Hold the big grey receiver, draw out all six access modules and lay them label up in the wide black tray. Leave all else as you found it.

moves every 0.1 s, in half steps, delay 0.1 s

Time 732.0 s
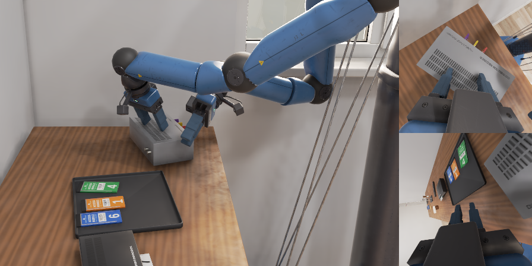C523 R496644578456561434495571570020e593627643 L471650614529589535577500436060e526594561

R524512606538486515500
R519518607538486515500
R510530606538484515500
R502540603539486514500
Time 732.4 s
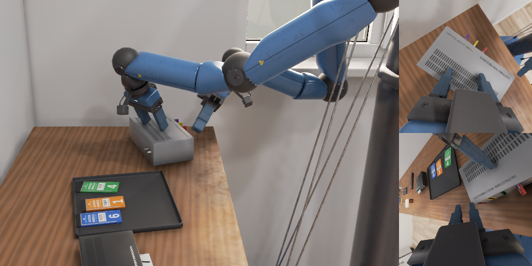C523 R501647602454573449479547586020e603625642 L471650614529589535577500436060e525594561

R495546595539486511500
R490550586537486510500
R483550572536486511500
R477544555535486510500
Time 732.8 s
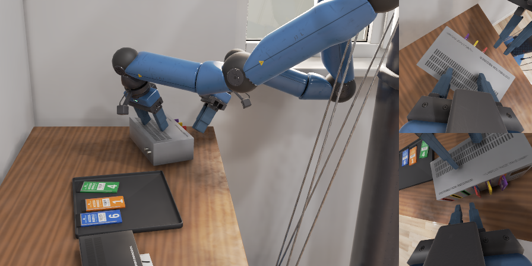C523 R501656620452580466467520592020e607625639 L471650614529589535577500436060e526594561

R474532536533486509500
R477520518526488509500
R485510507514494505500
hold
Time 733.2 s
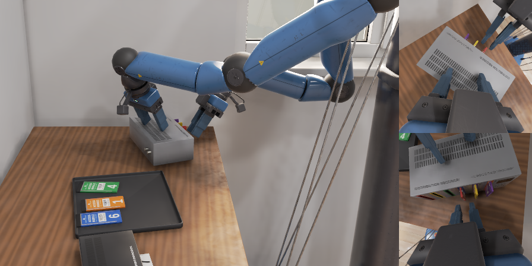C523 R498661625449583477459500591020e606625640 L471650614529589535577500436060e526594561

hold
R476504495
R462504487
R462506487
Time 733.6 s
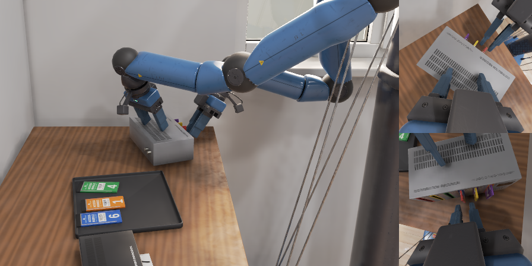C523 R494661624449583477459500591020e602626640 L471650614529589535577500436060e525594561

R471504492500500497480
R481504496
hold
R493504500500500500500
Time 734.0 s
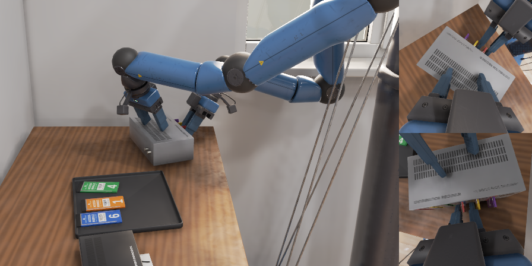C523 R491661622449583477459500591018e599626640 L471650614529589535577500436060e526594561

hold
hold
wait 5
R499504504
R507504507
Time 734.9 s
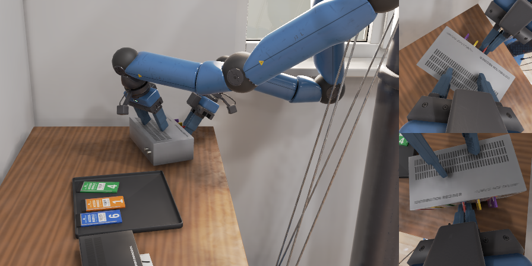C523 R491661622449583477459500591007e599626640 L471650614529589535577500436060e526594561

R516504512
R525504516
R539504521
R542504523
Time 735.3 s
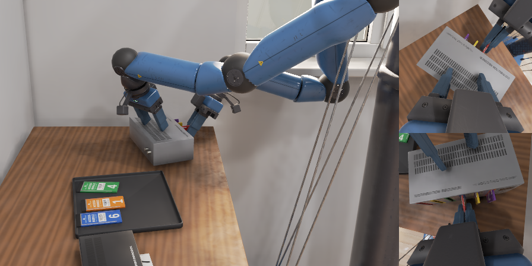C523 R497661625449583477459500591007e605625640 L471650614529589535577500436060e525593561

R548504525 L501540498
R555502527
R548496525
R539488518498502499500
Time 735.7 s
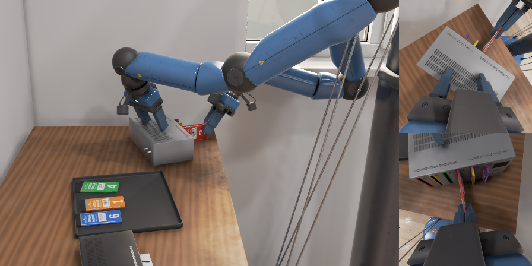C523 R510660630449583477459500591007e618621636 L471650614529589535577500436060e525593561

R535472493488506499500
R532458466478510499500
R527452443471512499500
R517450428466510500500
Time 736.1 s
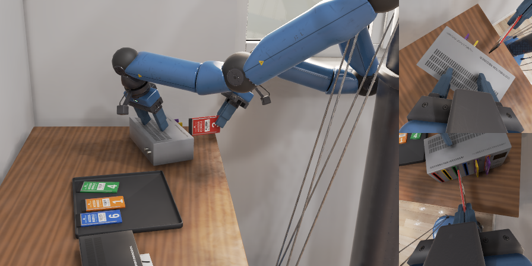C523 R518651624447579469466513593007e627616637 L471650614529589535577500436060e525593561

R502456415462508497500
R486464403460508494500
R472476396460508491500
R461486393459508488500
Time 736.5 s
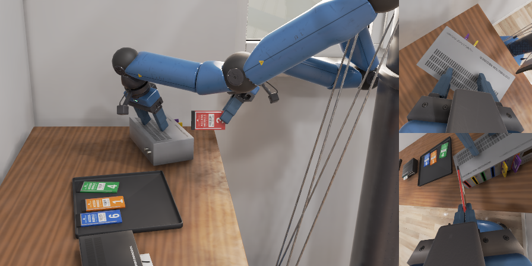C523 R518642603447570452473540588007e624617649 L471650614529589535577500436060e525594561

R454496396461506482500
R449502397462506480500
R445508399464508479500
R443512402464508474500
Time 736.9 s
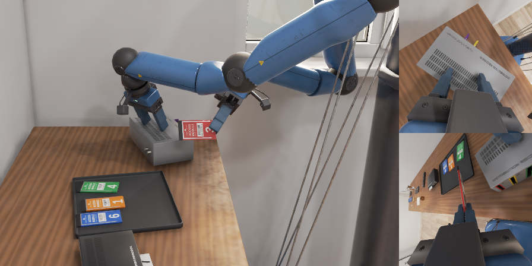C523 R509642580453561436486566574007e606624650 L471650614529589535577500436060e526594561

R440514405465506473500
R439514404467506471500
R437516406468506469500
R436518407468506469500
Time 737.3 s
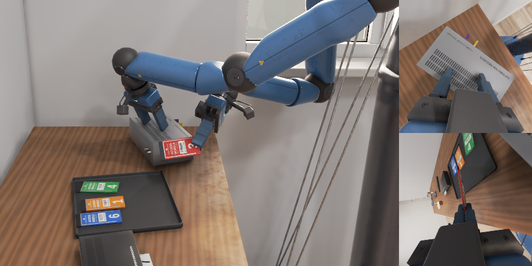C523 R497644558462552424505583555007e587628642 L471650614529589535577500436060e526594561

R438520408471506469500
R438520411472506470500
R441520418473506468500
R447522430475504470500
